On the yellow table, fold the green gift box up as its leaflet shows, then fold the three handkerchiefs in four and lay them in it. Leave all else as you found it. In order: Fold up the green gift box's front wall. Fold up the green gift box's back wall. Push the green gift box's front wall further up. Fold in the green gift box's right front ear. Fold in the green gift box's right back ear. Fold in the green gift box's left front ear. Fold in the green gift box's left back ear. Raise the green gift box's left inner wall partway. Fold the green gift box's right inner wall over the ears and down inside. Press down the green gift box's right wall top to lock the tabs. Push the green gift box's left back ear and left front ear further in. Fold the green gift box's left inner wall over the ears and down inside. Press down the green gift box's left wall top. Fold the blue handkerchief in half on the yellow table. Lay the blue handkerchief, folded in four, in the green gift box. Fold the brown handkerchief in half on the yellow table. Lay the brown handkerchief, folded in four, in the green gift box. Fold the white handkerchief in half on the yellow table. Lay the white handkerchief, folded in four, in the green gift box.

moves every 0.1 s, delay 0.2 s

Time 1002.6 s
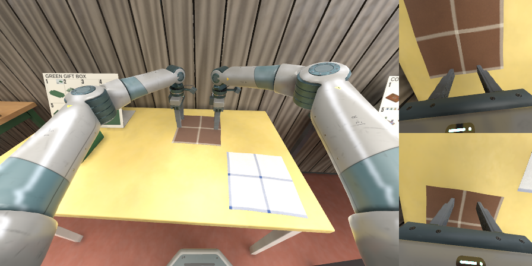C541 R524620399500600500490500400065e580538335 L473621404500600499490499401066e420553337 E500541

R500514498 L500514499
hold
R500502499
hold
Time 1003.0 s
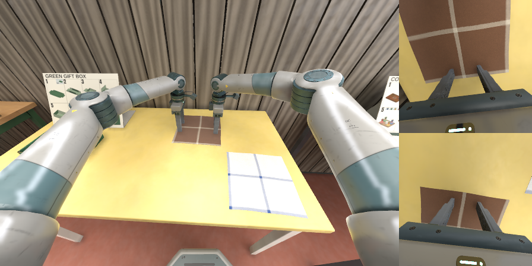C541 R524626398500600500490500400065e580541336 L473627404500600500490500401066e420556337 E500541

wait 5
L499499498
hold
hold
hold
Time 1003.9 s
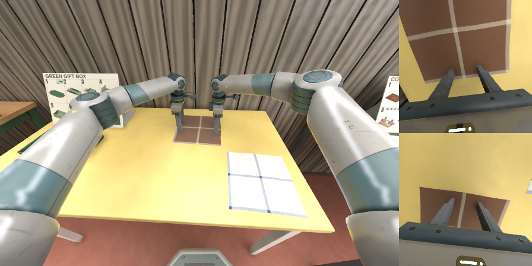C541 R524627399500600500490500400065e580541336 L473627404500600500490500401066e420556337 E500541

hold
R500500499 L500500499
R500501499 L500501499
R500503499 L500502499
R500503499 L500502499
R500504499 L500503499
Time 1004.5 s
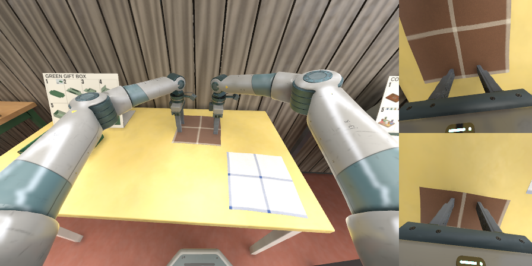C541 R524627399500600500490500400065e580541336 L473627404500600500490500401066e420557337 E500541

R500504499500500500494 L500503499500500500491
R500503499
hold
hold
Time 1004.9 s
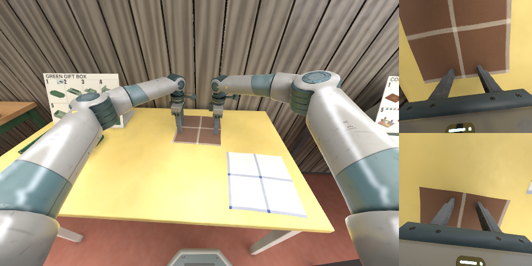C541 R524627399500600500490500400059e580542337 L473627404500600500490500400057e420557338 E500541

R500502499500500500492 L500502499500500500493
hold
R501502499500500500493 L500503499500500500493
hold
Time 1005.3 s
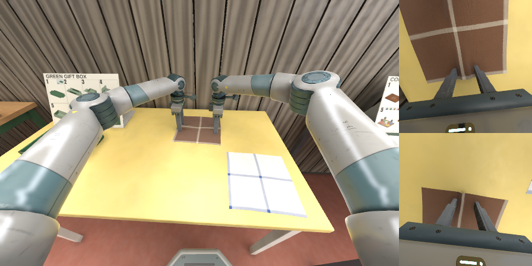C541 R524627399500600500490500400051e580542337 L473627404500600500490500400051e420557338 E500541

R501502499500500500492 L500502499500500499492
hold
R500503499500500500493 L500502499500500500493
hold
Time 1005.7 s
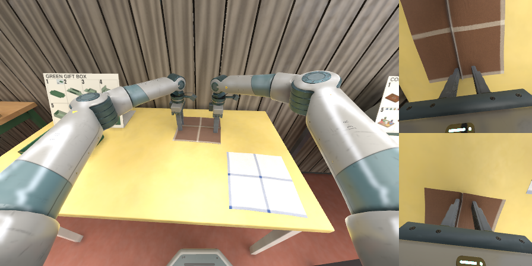C541 R524627399500600500490500400036e580542337 L473627404500600500490500400036e420557337 E500541

R500502499500500500493 L500503499500500500493
hold
R500502499500500500492 L500502499500500500492
hold
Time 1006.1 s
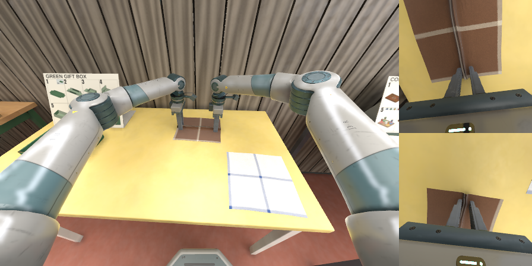C541 R524627399500600500490500400022e580542337 L473627404500600500490500400022e420557337 E500541

R501503499500500500494 L500503499500500500495
hold
R501502499 L500502499500500500497
hold
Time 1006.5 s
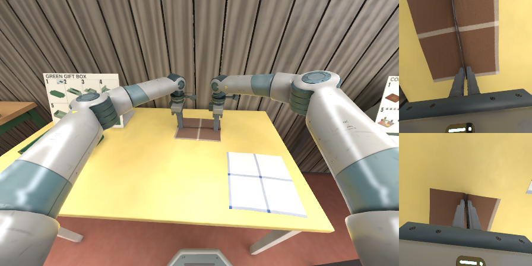C541 R524627399500600500490500400007e580542337 L473627404500600500490500400009e420557337 E500541

L500503499500500500506
hold
hold
R500503499
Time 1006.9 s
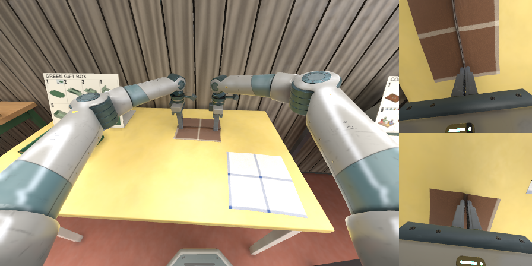C541 R524627399500600500490500400007e580542337 L473627404500600500490500400008e420557337 E500541

R500503499500500500495 L500502498500500500495
hold
R500502499
L500503499
